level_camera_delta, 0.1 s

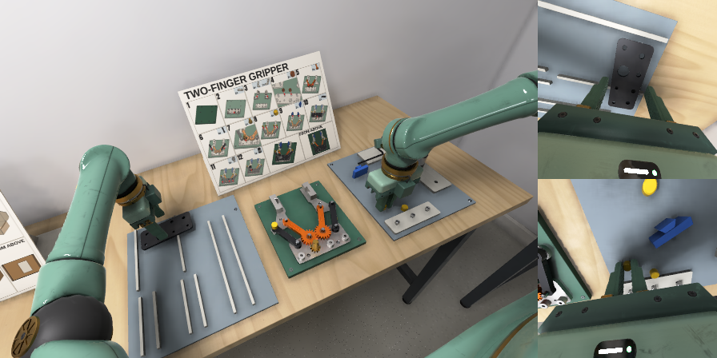R 238 540 403, 0 100 0, 93 0 37, 14. L -326 513 366, 10 99 4, -39 0 92, 64. Base. Camera 556, -7 72 69, 99 10 0

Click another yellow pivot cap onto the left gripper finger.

R500498500500500500486 B500500500
